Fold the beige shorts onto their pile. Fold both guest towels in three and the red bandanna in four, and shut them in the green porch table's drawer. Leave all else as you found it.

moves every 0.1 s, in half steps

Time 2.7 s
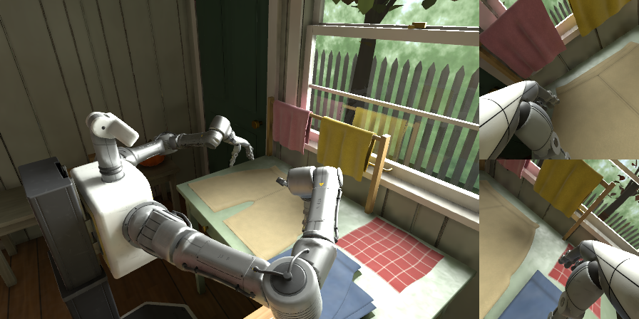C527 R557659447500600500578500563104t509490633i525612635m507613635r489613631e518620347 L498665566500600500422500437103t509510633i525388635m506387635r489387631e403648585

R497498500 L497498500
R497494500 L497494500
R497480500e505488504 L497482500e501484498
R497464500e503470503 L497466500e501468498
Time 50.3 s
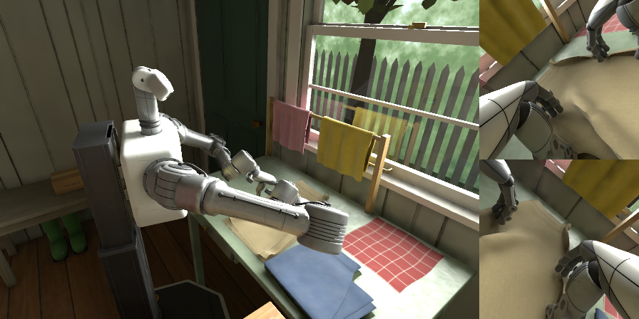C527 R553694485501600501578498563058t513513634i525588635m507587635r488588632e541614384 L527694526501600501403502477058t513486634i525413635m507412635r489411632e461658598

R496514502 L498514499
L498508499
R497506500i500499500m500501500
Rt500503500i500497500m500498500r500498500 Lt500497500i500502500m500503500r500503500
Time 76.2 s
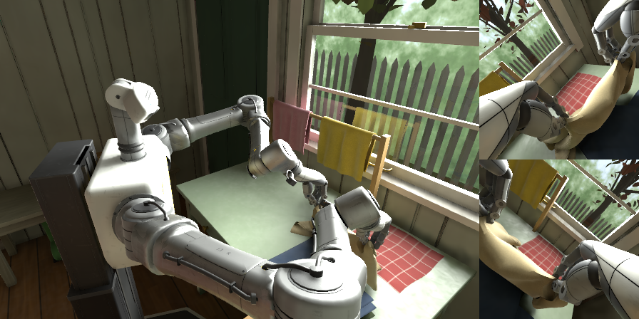C527 R583647407508599506577490563000t519551631i526563636m505561635r489556632e515582311 L556645449510599502403510477000t520442629i529435637m505453630r489448631e506593530

Rt503530482e503504503 L497500500t502475484e506582499
Rt503530482 L497500500t502475484e503538497
Rt503530482 Lt502475484
Rt503530482 Lt502475484
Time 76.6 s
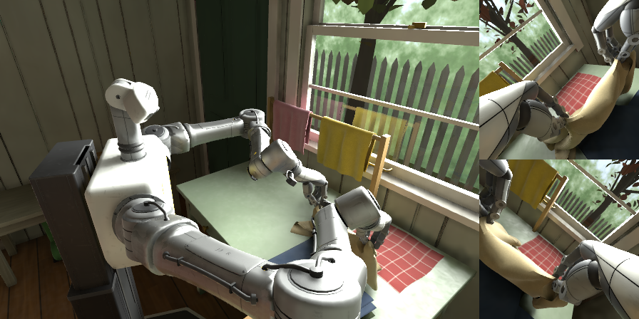C527 R582647407508599506577490563000t519551631i526563636m505561635r489556632e515583311 L556645449510599503403510477000t520442629i529435637m505453630r489448631e507603530

Rt503530482 Lt502475484
Rt503530482 Lt502475484
Rt503530482 Lt502475484
Rt503530482 Lt502475484
Rt503530482 Lt502475484
Rt503530482 Lt502475484
Rt503530482 Lt502475484 B496506500
Rt503530482 Lt502475484 B489517500
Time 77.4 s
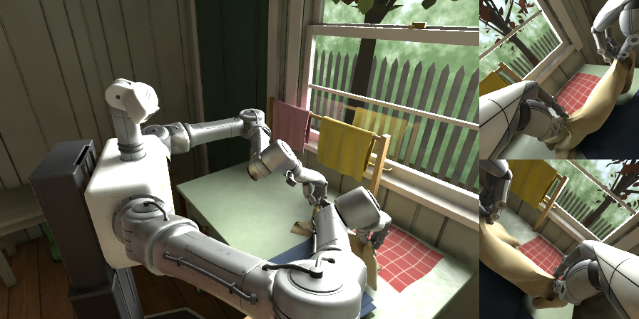C527 R582648407508599507577490563000t519551631i526563636m505561635r489556632e515583312 L556646449510599503403510477000t520442629i529435637m505453630r489448631e506603530

Rt503530482 Lt502475484 B481529500
Rt503530482 Lt502475484 B475539500
Rt503530482 Lt502475484 B471546500
Rt503530482 Lt502475484 B468550500
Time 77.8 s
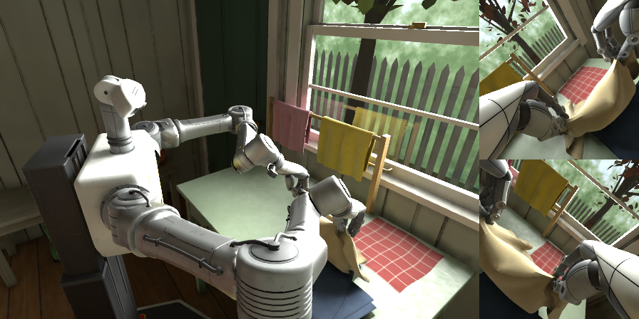C527 R568647421508599506577490563000t519551631i526563636m505561635r489556632e502582325 L542645463510599502403510477000t520442629i529435637m505453630r489448631e493603544

Rt503530482 Lt502475484 B468550500
Rt503530482 Lt502475484 B470548500
Rt503530482 Lt502475484 B474542500
Rt503530482 Lt502475484 B479534500
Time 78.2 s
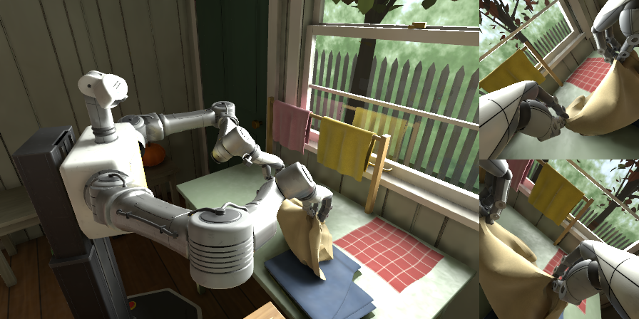C527 R553647436508599506577490563000t519551631i526563636m505561635r489556632e484583342 L526645479510599502403510477000t520442629i529435637m505453630r489448631e476603561

Rt503530482 Lt502475484 B485523500
Rt503530482 Lt502475484 B493511500
Rt503530482 Lt502475484
Rt503530482 Lt502475484
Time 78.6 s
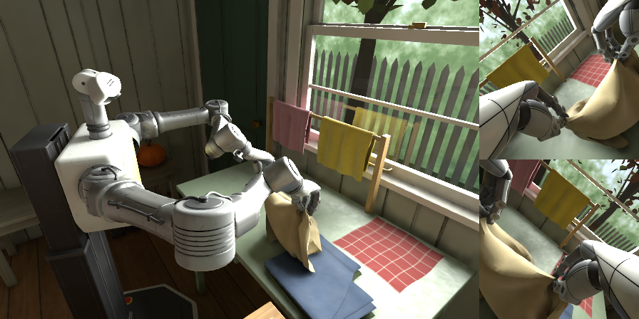C527 R546647444508599506577490563000t519551631i526563636m505561635r489556632e480583348 L520645486510599502403510477000t520442629i529435637m505453630r489448631e471603566

Rt503530482 Lt502475484
Rt503530482 Lt502475484
Rt503530482 Lt502475484
Rt503530482 Lt502475484
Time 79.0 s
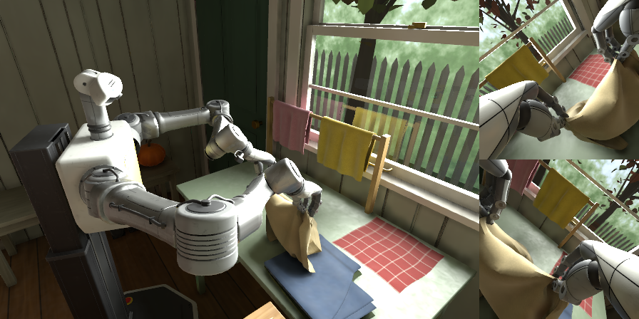C527 R546647443508599506577490563000t519551631i526563636m505561635r489556632e479583347 L520645485510599502403510477000t520442629i529435637m505453630r489448631e471603566

Rt503530482 Lt502475484
Rt503530482 Lt502475484
Rt503530482 Lt502475484
Rt503530482 Lt502475484
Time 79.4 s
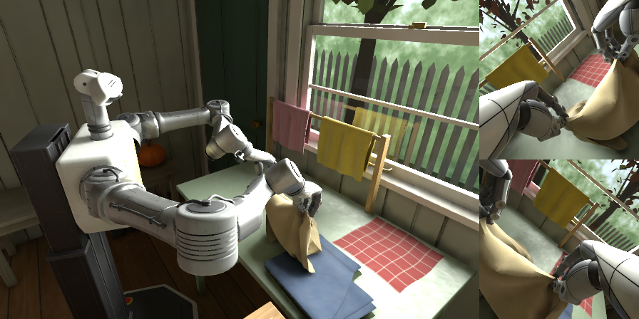C527 R547647443508599506577490563000t519551631i526563636m505561635r489556632e479583347 L520646485510599503403510477000t520442629i529435637m505453630r489448631e471603566

R495496506t503530482 L495498506t502475484
R492496522t503530482 L492498522500504500500t502475484
R487498541t503530482 L487498541499508502500t502475484
R481498560499500502500t503530482 L481498560499510502500t502475484
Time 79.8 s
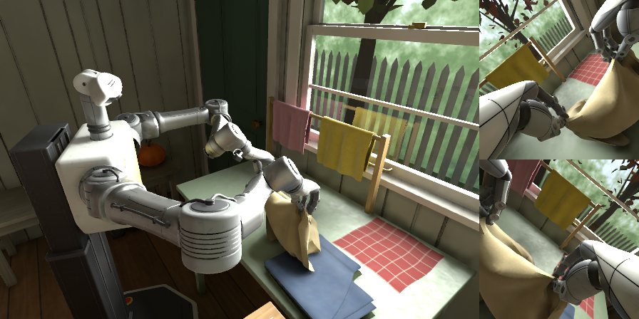C527 R546647446508599506577490563000t519551631i526563636m505561635r489556632e482583350 L519646488510599502403510479000t520442629i529435637m505453630r489448631e469604571

R475496573t503530482 L478496570500510500500t502475484
R475494580499500502500t503530482 L476496579500508500500t502475484e447496579
R472496583t503530482 L475498580499508502500t502475484e439494579
R472498586t503530482 L475498583500510503500t502475484e432494579
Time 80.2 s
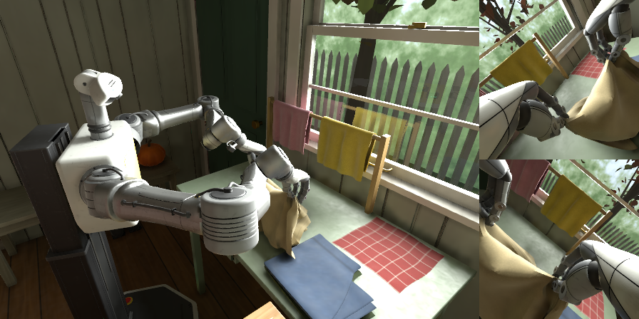C527 R540647464507600505577492563000t519551631i526563636m505561635r489556632e490584360 L514646505509600501401509487000t520442629i529435637m505453630r489448631e457603587

R474496585t503530482 L475496583500510503500t502475484e427496575
R476496579499500502500t503530482 L476498579499508502500t502475484e425494568
R477496572t503530482 L478498570499508502500t502475484
R480498559t503530482e522498555 L481498557500510503500t502475484
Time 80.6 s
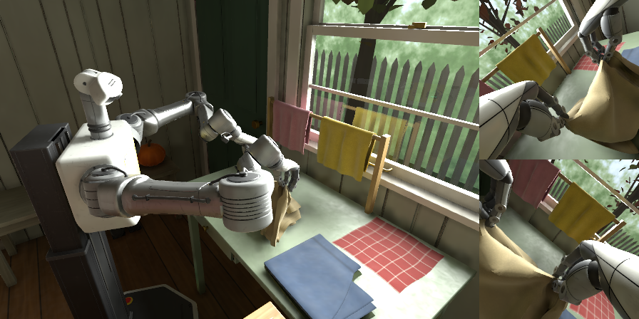C527 R536647479506600505577493563000t519551631i526563636m505561635r489556632e497585375 L510646520508600500401508493000t520442629i529435637m505453630r489448631e441601602

R485496543t503530482 L485498543502508501500t502475484
R491496521500500500500t503530482 L492496522500504500500t502476484
Rt503530482 Lt502476484
Rt503530482 Lt502476484
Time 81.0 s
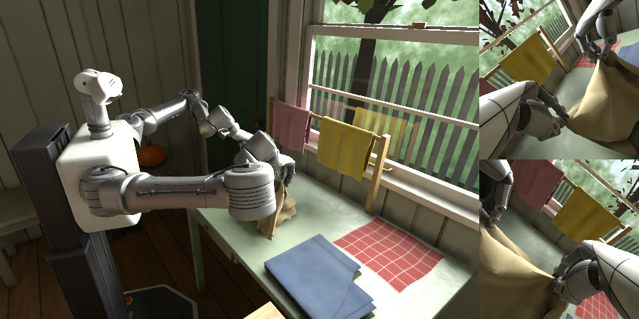C527 R533647487505600504578493563000t519551631i526563636m505561635r489556632e499584380 L508646528507600500400507498000t520442629i529435637m505453630r489448631e434600606

Rt503530482 Lt502476485
Rt503530482 Lt502476485
Rt503530482 Lt502476484
Rt503530482 Lt502476484
Rt503530482 Lt502476484
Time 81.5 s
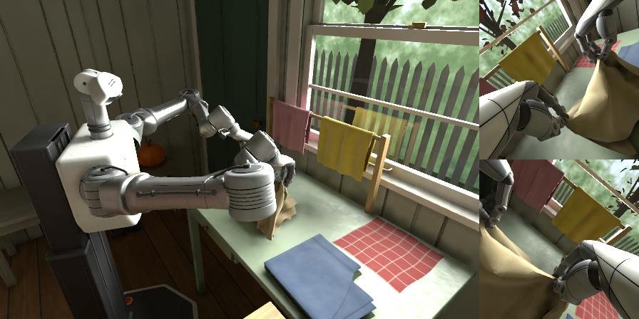C527 R534647487505600504577493563000t519551631i526563636m505561635r489556632e499584380 L508646528507600500400507498000t520442629i529435637m505453630r489448631e434600606

R503496503t503530482 L503496503t502476485
R518490513t503530482 L518490513500498500500t502476485
R535484524t503530482 L535484524500496500500t502476484
R551478535t503530482 L550480534500494500500t502476484
